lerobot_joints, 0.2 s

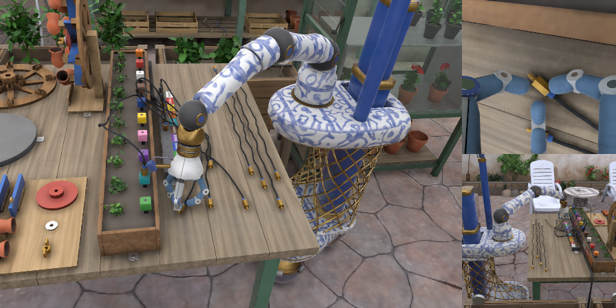R joints -38 62 -5 52 18 49 141, 604 439 18, 14 30 -94, -39 -86 -33, 26, tips 0 -20 132, 19 10 132, -18 10 132. Torso joints 492. Base. Camera 705 1171 805, -23 -74 -63, -97 22 9
{"j1.pos": -37.7, "j2.pos": 62.5, "j3.pos": -4.9, "j4.pos": 52.1, "j5.pos": 17.9, "j6.pos": 49.5, "j7.pos": 141.0, "grip.pos": 18, "thumb_x.pos": 0.0, "thumb_y.pos": -20.5, "thumb_z.pos": 132.1, "index_x.pos": 18.5, "index_y.pos": 10.0, "index_z.pos": 132.2, "middle_x.pos": -18.3, "middle_y.pos": 10.0, "middle_z.pos": 132.3, "t1.pos": 492.5, "forward.pos": 0.0, "left.pos": 0.0, "turn_left.pos": 0.0}

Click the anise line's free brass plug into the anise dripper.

{"j1.pos": -30.7, "j2.pos": 53.9, "j3.pos": 3.9, "j4.pos": 72.2, "j5.pos": 24.1, "j6.pos": 30.6, "j7.pos": 129.0, "grip.pos": 18, "thumb_x.pos": 0.0, "thumb_y.pos": -20.6, "thumb_z.pos": 132.1, "index_x.pos": 18.6, "index_y.pos": 10.2, "index_z.pos": 132.1, "middle_x.pos": -18.4, "middle_y.pos": 10.1, "middle_z.pos": 132.2, "t1.pos": 492.3, "forward.pos": -0.1, "left.pos": -0.1, "turn_left.pos": 0.0}
